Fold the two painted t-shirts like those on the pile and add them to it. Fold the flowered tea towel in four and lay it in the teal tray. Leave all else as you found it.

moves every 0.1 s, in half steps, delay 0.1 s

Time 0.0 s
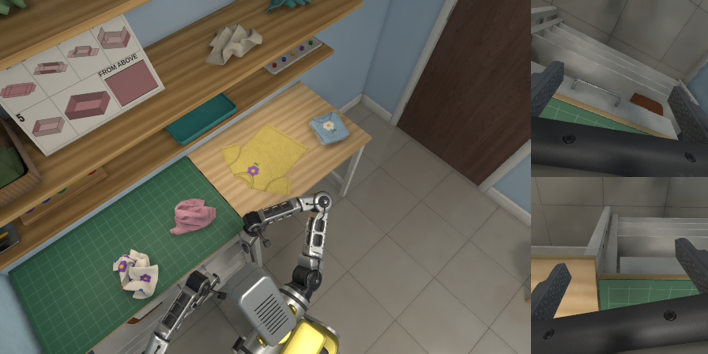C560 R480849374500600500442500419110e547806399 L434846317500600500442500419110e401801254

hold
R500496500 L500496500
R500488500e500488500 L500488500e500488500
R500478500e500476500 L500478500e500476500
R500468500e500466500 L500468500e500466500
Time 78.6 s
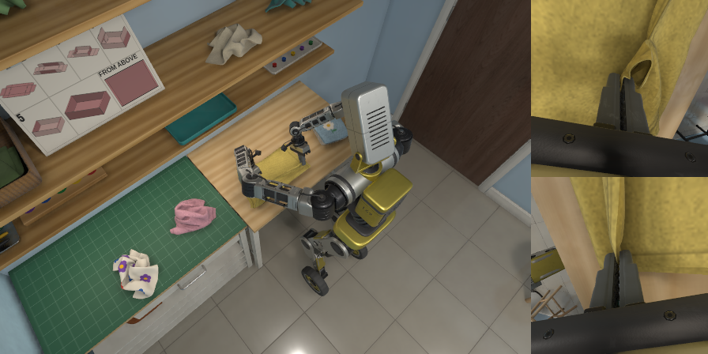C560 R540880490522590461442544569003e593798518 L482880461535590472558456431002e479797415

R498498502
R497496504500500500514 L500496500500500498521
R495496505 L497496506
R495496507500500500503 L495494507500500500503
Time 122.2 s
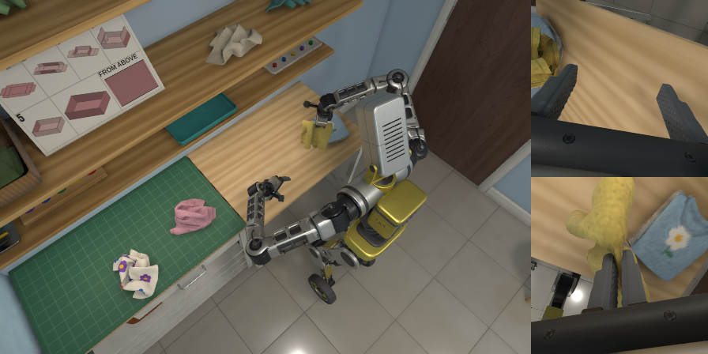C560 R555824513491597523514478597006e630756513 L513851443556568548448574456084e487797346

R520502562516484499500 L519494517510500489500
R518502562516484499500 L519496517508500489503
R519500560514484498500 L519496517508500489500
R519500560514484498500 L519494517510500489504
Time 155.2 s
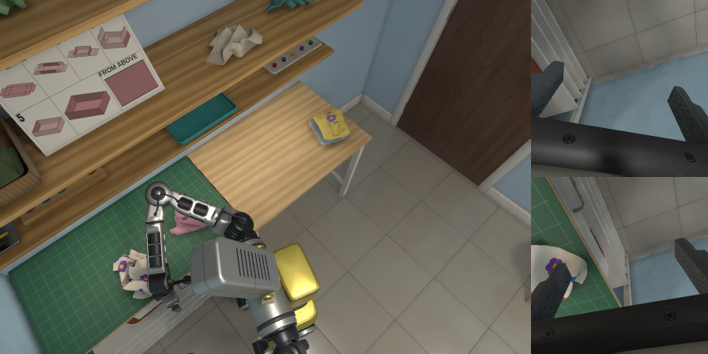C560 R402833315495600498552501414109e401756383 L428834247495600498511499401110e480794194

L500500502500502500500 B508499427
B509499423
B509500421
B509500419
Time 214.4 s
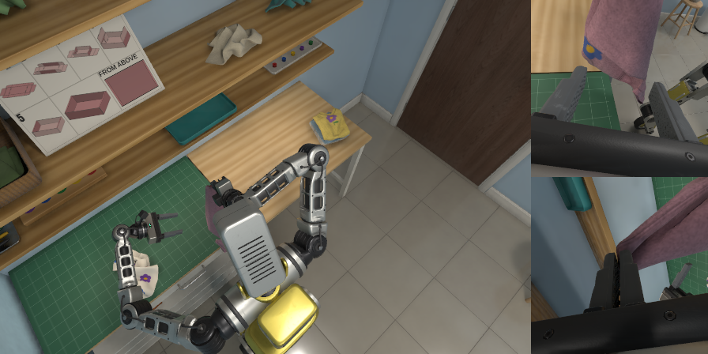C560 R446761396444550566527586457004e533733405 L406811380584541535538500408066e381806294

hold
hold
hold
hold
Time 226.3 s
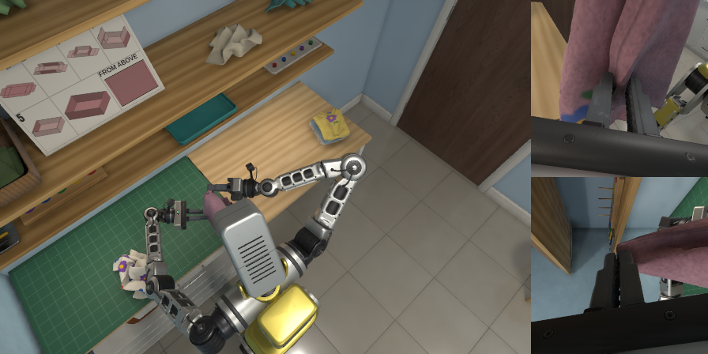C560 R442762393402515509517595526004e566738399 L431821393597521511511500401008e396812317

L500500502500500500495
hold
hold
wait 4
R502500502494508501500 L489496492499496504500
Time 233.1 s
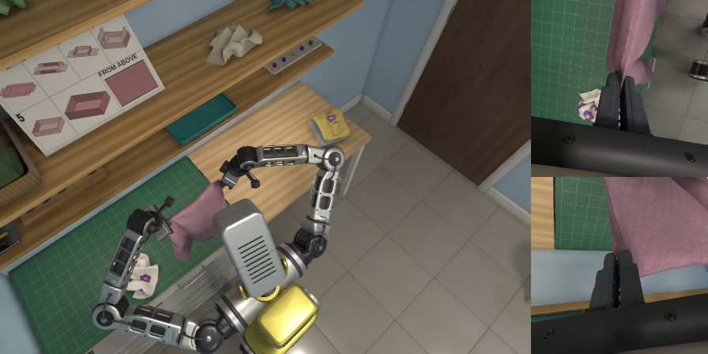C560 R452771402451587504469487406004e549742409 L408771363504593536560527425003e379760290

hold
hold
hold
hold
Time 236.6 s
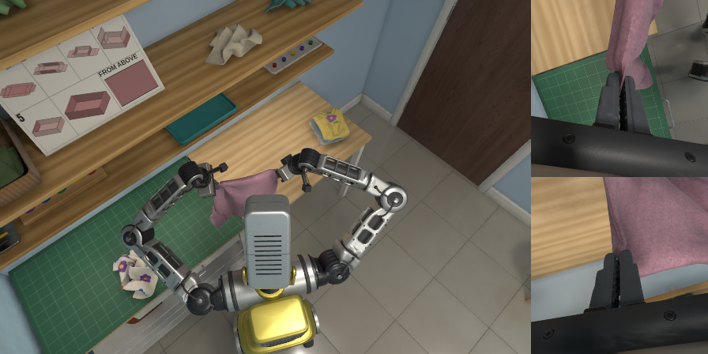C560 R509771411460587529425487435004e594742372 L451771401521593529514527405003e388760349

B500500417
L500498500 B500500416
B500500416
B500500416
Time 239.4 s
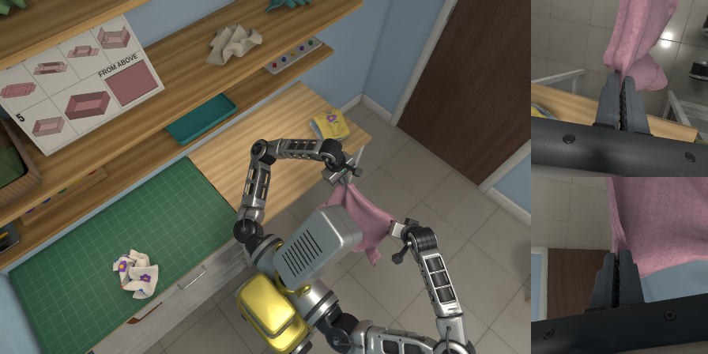C560 R605771357504587549406487531004e614741261 L566771401536593497425527439003e492760429

B557500501
B561500501
B565500501
B567500502
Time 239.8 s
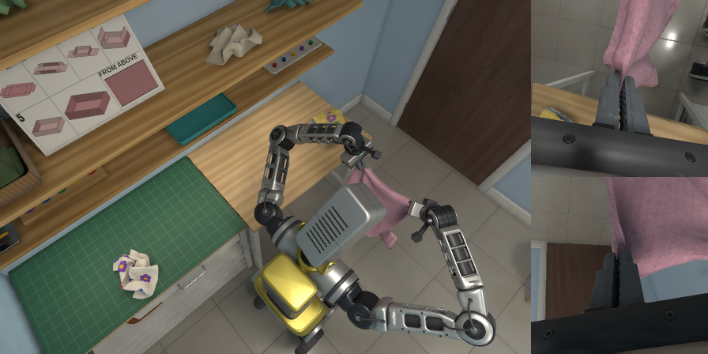C560 R623771373504587549406487531004e632741277 L584771418536593497426527439003e510760445

B568500501
B568500501
B567500501
B563500501
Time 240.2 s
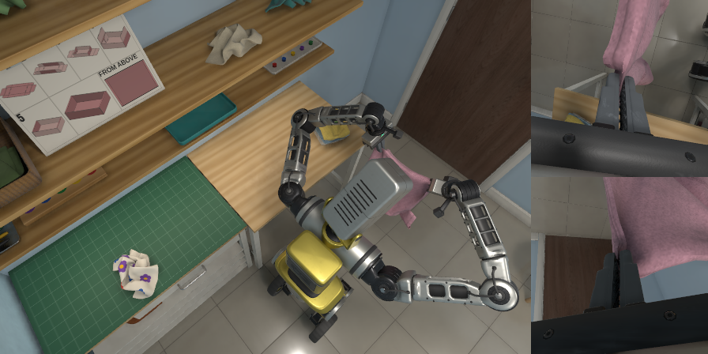C560 R647771397504587549406487530004e654741298 L608771441536593497426527438003e531760465

B558500501
B553500501
B547500501
B539500501
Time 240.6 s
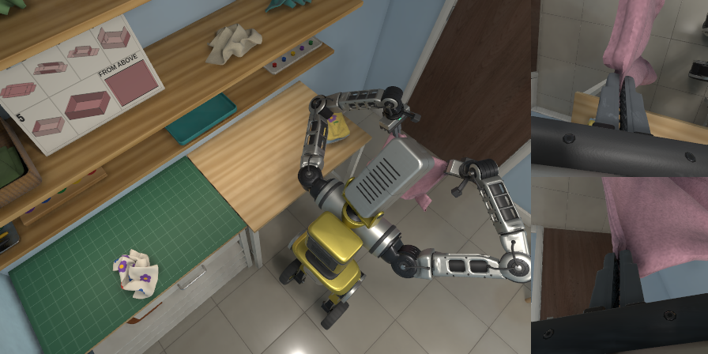C560 R665771414503587549406487530004e673741316 L626771458536593497426527438003e550760483

B530501501
B521500500
B511500500
B503500502
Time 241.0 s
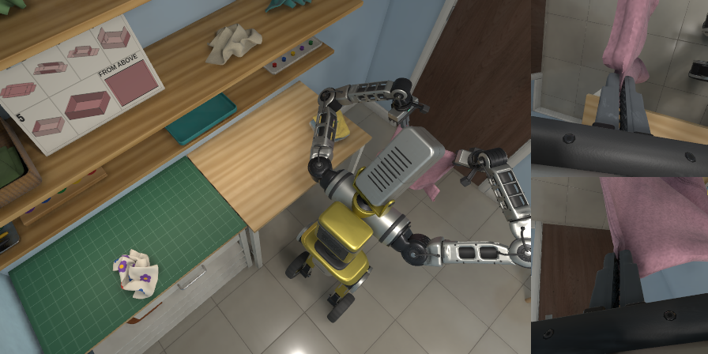C560 R674771423503587549406487530004e684741326 L635771466536593497426527438003e560760493

B501500506
B502500513
B504500520
B506500528
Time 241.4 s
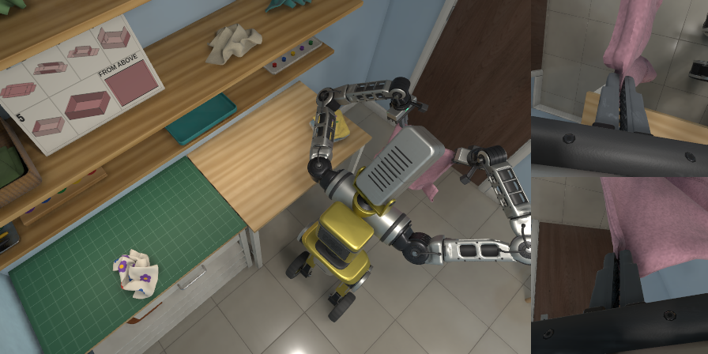C560 R673771425502587549405487527004e685741329 L633771468536593498428527436003e559760493

R500500502500498500500 B507500535
R500500502 B508500541
B509501547
L498500502 B511501553
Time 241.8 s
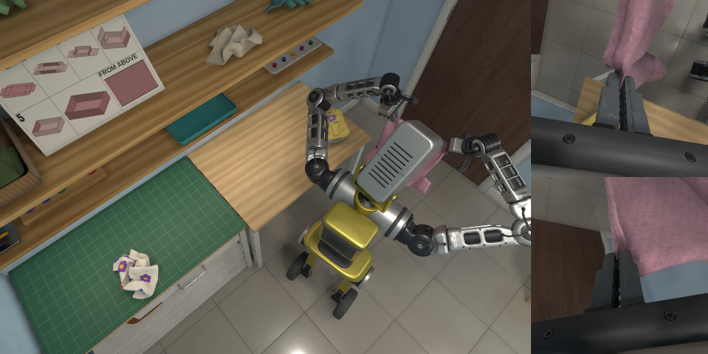C560 R669771438496587549402487516004e691742342 L624771476536593502435527429003e548760493

B512501559
B512500564
B513501569
R498498500 B513501572
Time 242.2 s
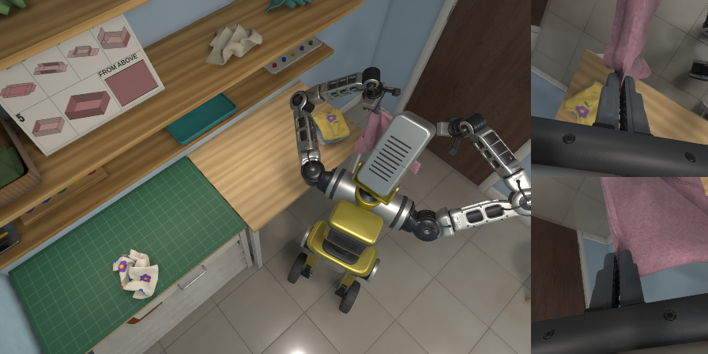C560 R661771456488587548401487500004e698742367 L610771486535593508447527419003e531760490

B514501576
L498500500500498500500 B515501579
B516501581
B516501582
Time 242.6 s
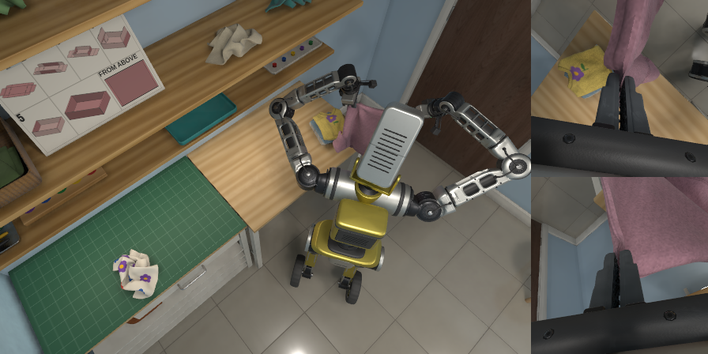C560 R641771480476587543404487475004e701741400 L584771496532593517470527408003e510760481

B515501583
B515501584
B516501583
B516501582
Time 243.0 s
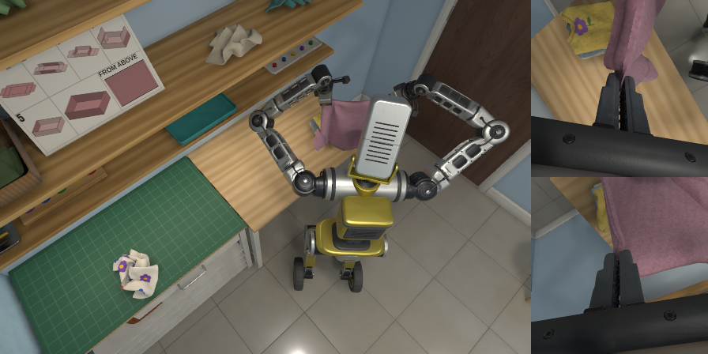C560 R616771498466587536414487451004e695741435 L557771499527593525495527404003e489760466

B515502581
L500500500 B515502579
B514501575
B514500572
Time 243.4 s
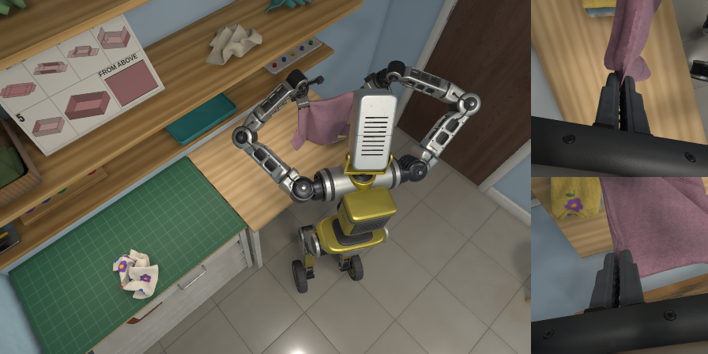C560 R589771509459587527428487432004e680741468 L531771496520593530518527405003e473760447

B513500568
B512501563
B511501558
B510501553
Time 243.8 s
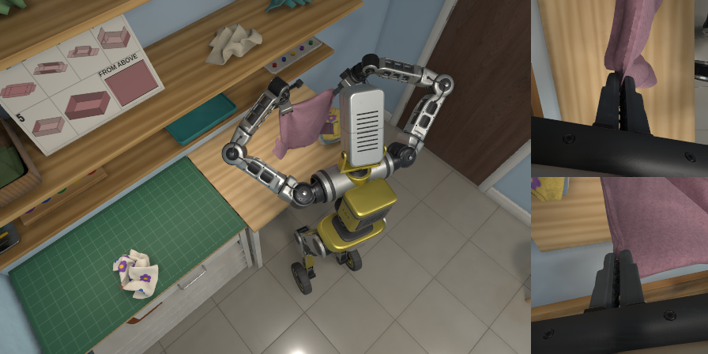C560 R565771514454587518443487419004e662741492 L511771489514593534537527411003e464760429

R502500500 B509500547
L502500500 B507500540
B506500534
B505500527
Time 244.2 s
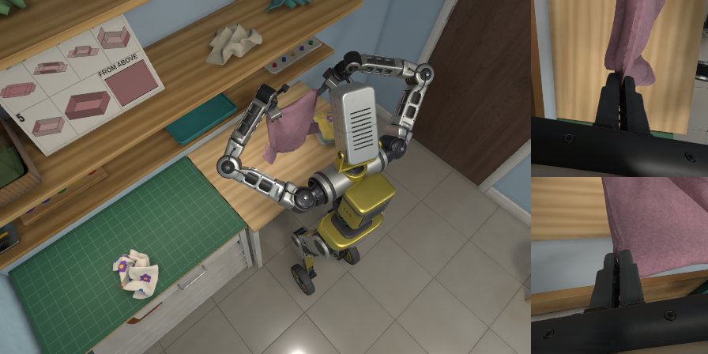C560 R550771514452587512454487412004e647741506 L500771483509593535547527416003e460760415

R502500500 B504500520
L502498502 B503500512
B501500505
hold
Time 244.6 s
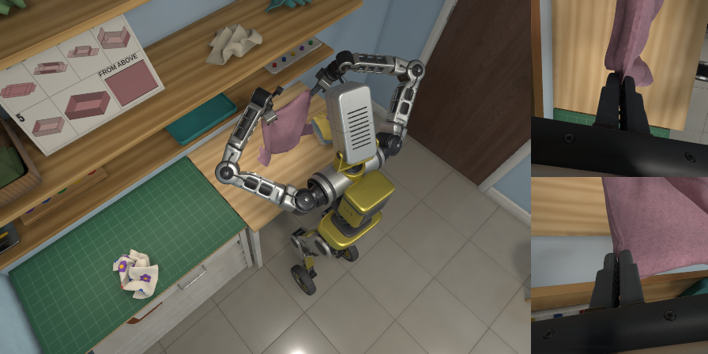C560 R543771513452587509460487410004e639742511 L495771479507593536553527419003e459760409

hold
hold
hold
hold
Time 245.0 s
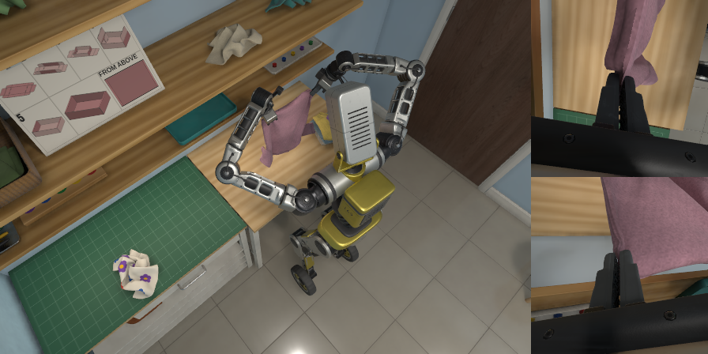C560 R543771513451587509460487409004e639742511 L495771479507593536553527419003e459760409

hold
hold
hold
hold
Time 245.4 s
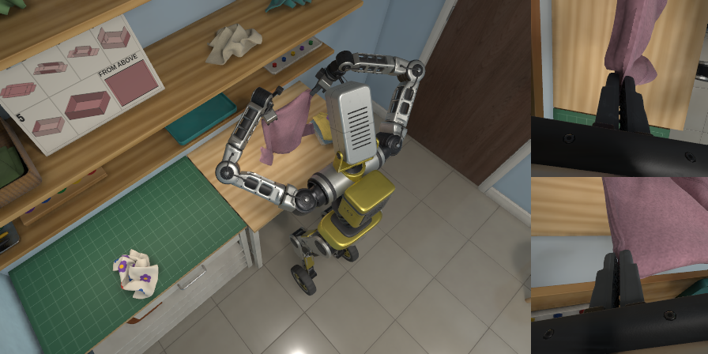C560 R543771513451587509460487409004e639742511 L495771479507593536553527419003e459760409

hold
hold
hold
hold
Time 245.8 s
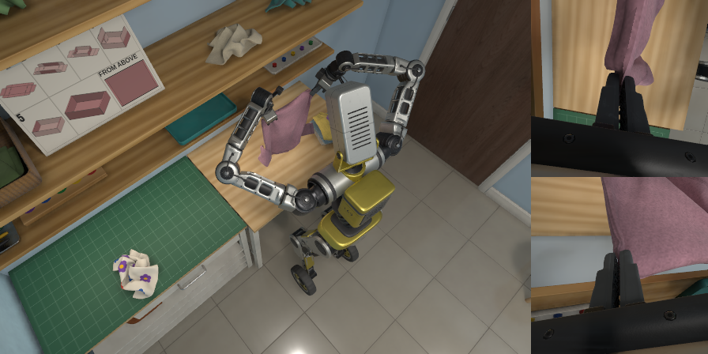C560 R543771513451587509460487409004e639742511 L495771479507593536553527419003e459760409

hold
hold
hold
hold
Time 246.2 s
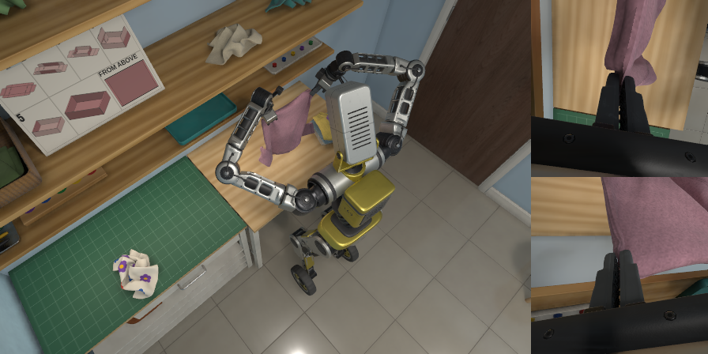C560 R543771513451587509460487409004e639742511 L495771479507593536553527419003e459760409

hold
hold
hold
hold
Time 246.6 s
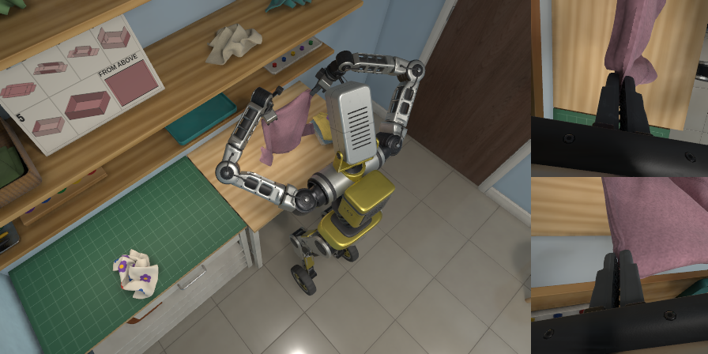C560 R543771513451587509460487409004e639742511 L495771479507593536553527419003e459760409

hold
hold
hold
hold
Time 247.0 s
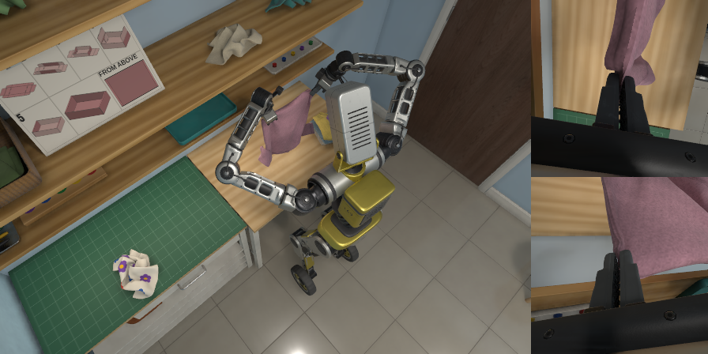C560 R543771513451587509460487409004e639742511 L495771479507593536553527419003e459760409

hold
hold
hold
hold
hold
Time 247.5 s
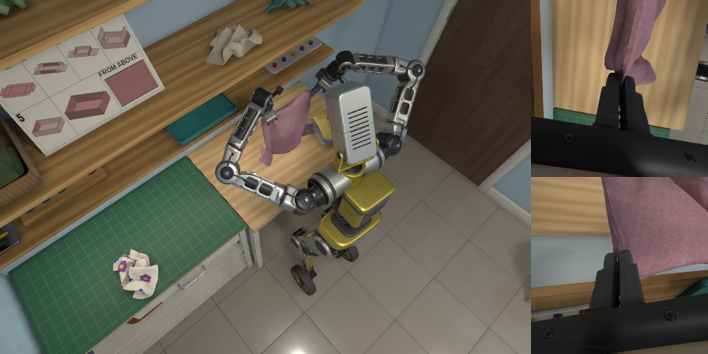C560 R543771513451587509460487409004e639742511 L495771479507593536553527419003e459760409

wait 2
Re497508506
Re493520515
Re491526519
Re489528520
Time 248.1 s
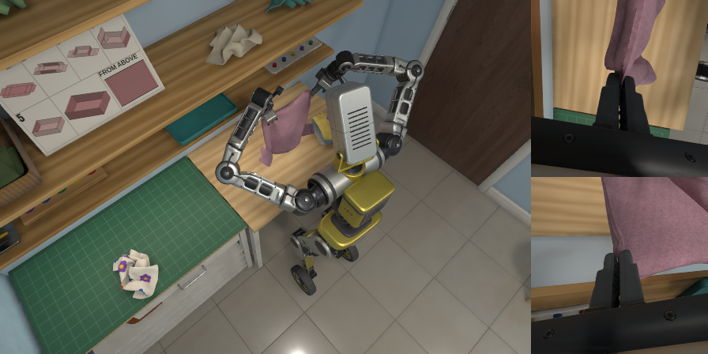C560 R543771513451587509460487409004e639744513 L495771479507593536553527419003e459760409

R498500498e489526518 L498500500
R493502481498502502500e484516514 L481502491501504506500e495496479
R484504459493506503500e481502507 L459504479504510513500e489494456
R480504446493508503500 L448504471506512515500e486502449
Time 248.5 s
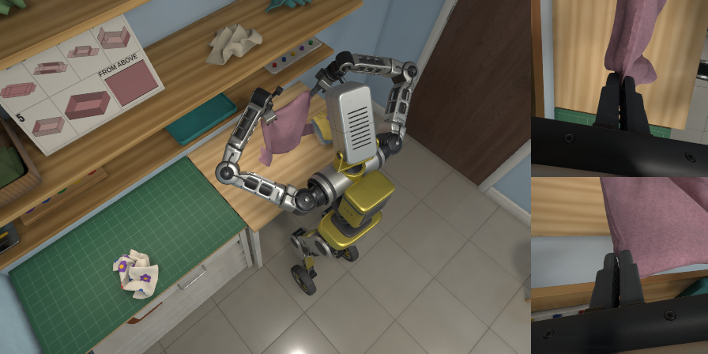C560 R542771511451587508459486410004e636749517 L493771479506593536551528419003e459760407

R481504444493508503500 L448504471506514515500e487510453
R480504448493508503500 L449504476506514515500
R480504448491508503500 L449504478506512515500
R478504446491510503500 L454504482504514515500
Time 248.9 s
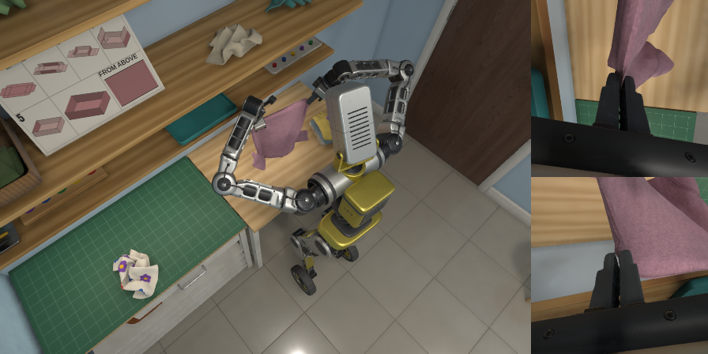C560 R538772500450586507454480414004e632746516 L482772473499592540539537416003e456762397

R474506445491510503500 L463504490502518514500
R472506447491512503500 L466506495502520514500
R474504447489512502500 L466506497502520514500
R474504445489512502500e466472484 L464504496502520512500
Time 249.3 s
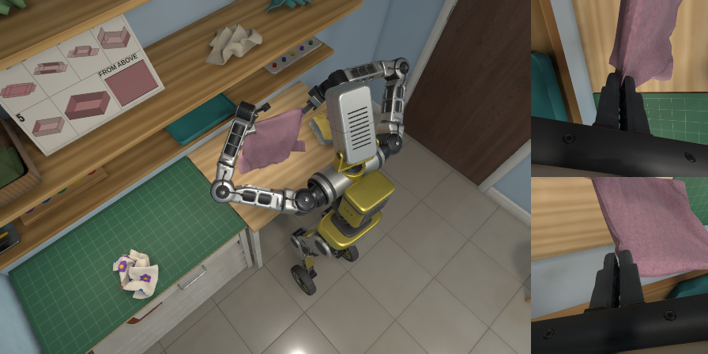C560 R533773488449586506447474419004e625741515 L473773470494591542524542412003e455764391

R474506447491512503500e465470480 L466504497502522512500
R472506447491512503500e461472479 L466506497502522514500
R472506447492512501500 L466506497502520514500
R474506447492512501500 L466506495502520512500
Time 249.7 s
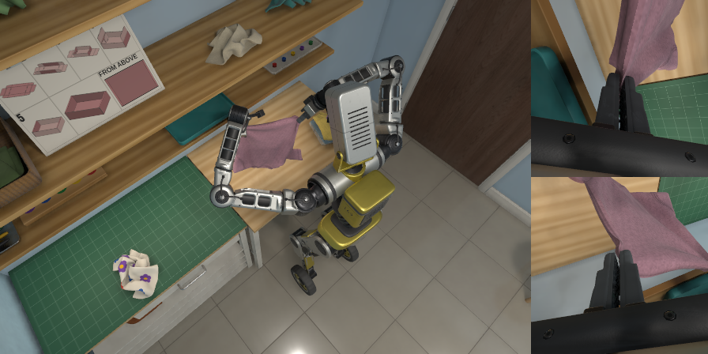C560 R527775476448585505440468426004e617735511 L466775469492589544505545411003e454767388

R474504445489512502500 L466506495502520512500
R474504445489512502500 L466506497502520512500
R472506447491512503500 L468504497502520514500
R466506446489510504500e460478469 L471504493502518514500
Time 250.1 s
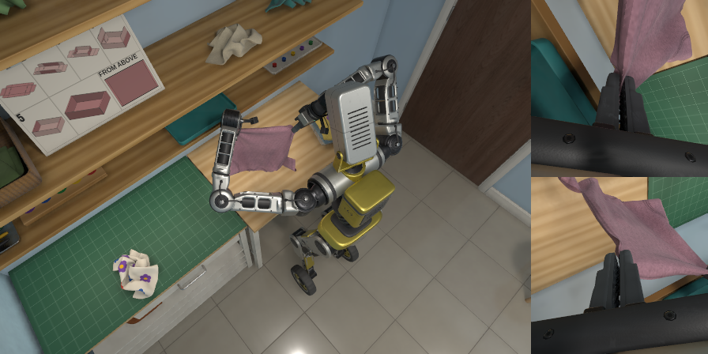C560 R522776466448585504435463434004e607730506 L459776468491588546489545412003e454769384

R460506445487508504500 L474506488500518514500
R458506447487506504500 L478506486497516516500
R458506447487506506500 L478506486497516516500
R458504445487508506500 L478506486495516515500
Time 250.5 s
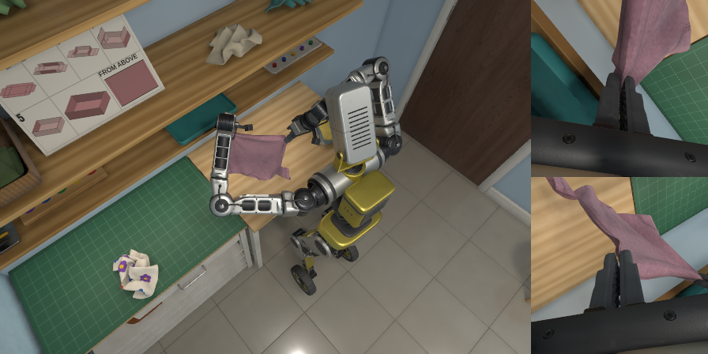C560 R513777453446584501431456443004e597727499 L452777466488587548470543415003e454770381

R458504445487508504500 L478506486497516516500
R458506445487506504500 L476506486498516514500
R458506445485506506500e461496463 L478504486498516514500
R458506447485506506500 L478504486497516516500
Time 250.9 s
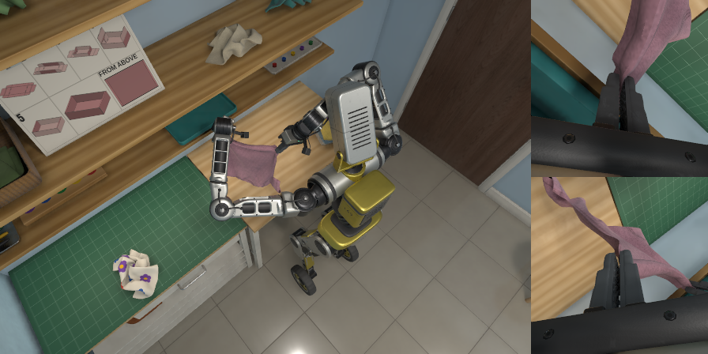C560 R504778440443582496429449451004e587726492 L447778463484586548455537418003e454772377

R458504447487506504500 L478506486497516516500
R456504444487508504500 L478506488498516514500
R456506444487508506500 L476506488498516514500
R458506445487506506500 L478504486497516516500
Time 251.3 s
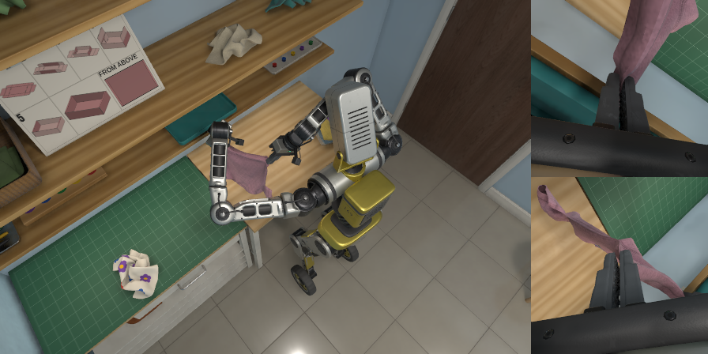C560 R496779430441580491429443459004e578726484 L443779461480585548444530423003e454773374

R458504447487506506500 L478504486497516516500
R458504447487506504500 L478506486497516516500
R460506447487506504500 L478506488498514514500
R473504465491504503500 L485504492498510510500
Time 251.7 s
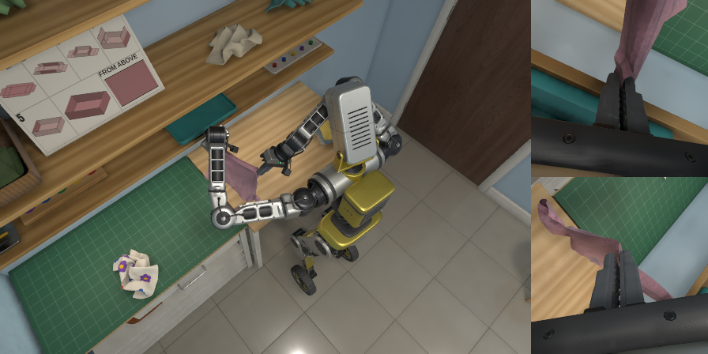C560 R485781417437577486429436470004e570728475 L438781457476584549430521431003e455774370

hold
R500498500498500502500
hold
hold
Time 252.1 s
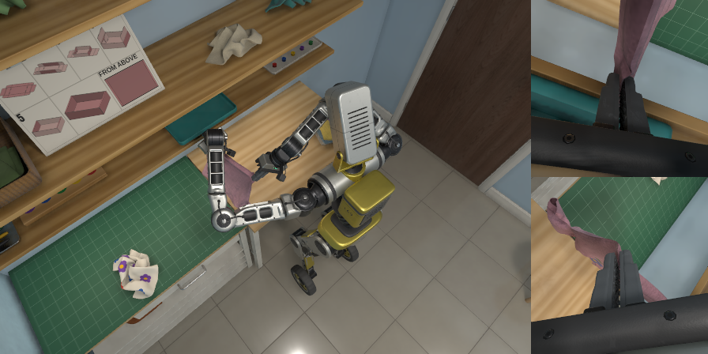C560 R482781412436575484429434474004e567729471 L436781456475583550427517434003e455775368

hold
hold
hold
hold
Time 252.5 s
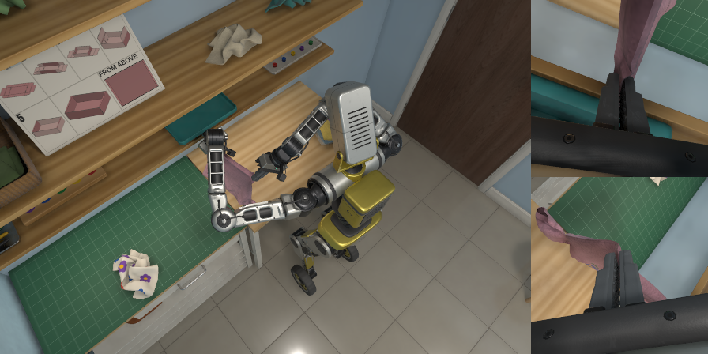C560 R482781412436575484429434474004e567729472 L436781456475583550427517434003e455775368

hold
hold
hold
hold
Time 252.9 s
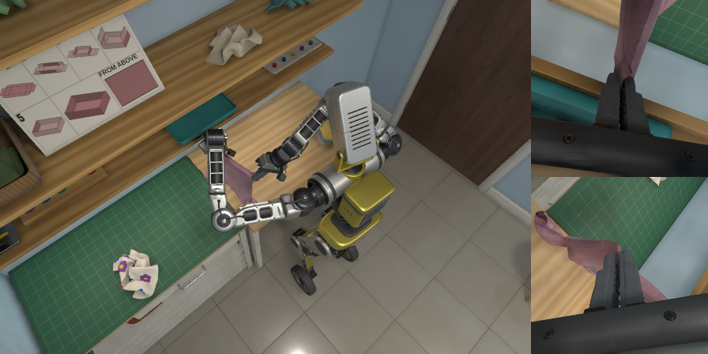C560 R482781412436575484429434474004e567729472 L436781456475583550427517434003e455775368

hold
hold
hold
hold
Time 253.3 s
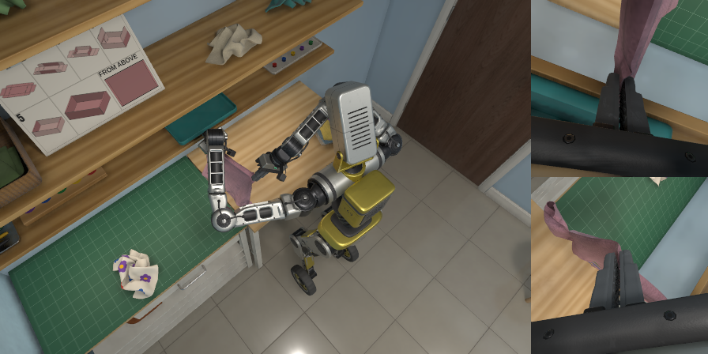C560 R482781412436575484429434474004e567729472 L436781456475583550427517434003e455775368

hold
hold
hold
hold
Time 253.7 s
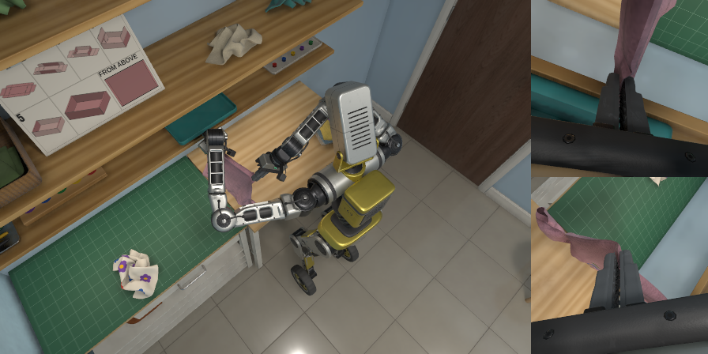C560 R482781412436575484429434474004e567729472 L436781456475583550427517434003e455775368

hold
hold
hold
hold
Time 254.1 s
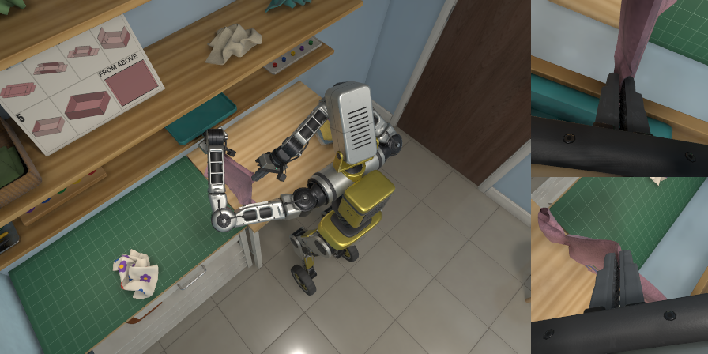C560 R482781412436575484429434474004e567729472 L436781456475583550427517434003e455775368

hold
hold
hold
hold
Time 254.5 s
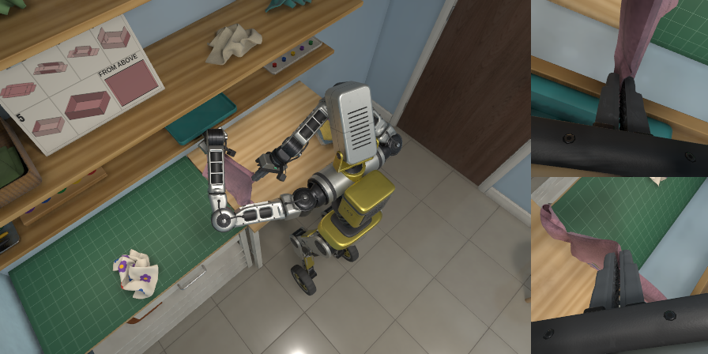C560 R482781412436575484429434474004e567729472 L436781456475583550427517434003e455775368

hold
hold
hold
hold
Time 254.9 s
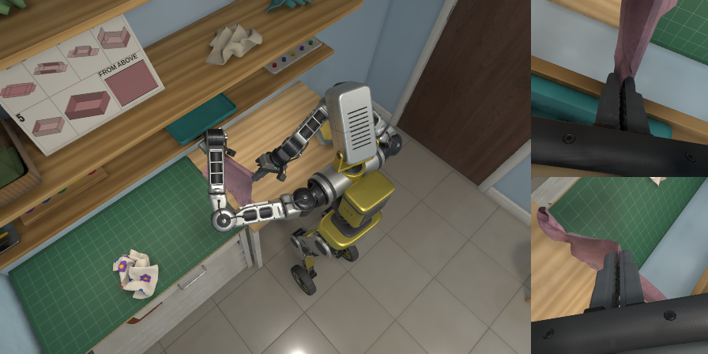C560 R482781412436575484429434474004e567729472 L436781456475583550427517434003e455775368

hold
hold
hold
hold
hold
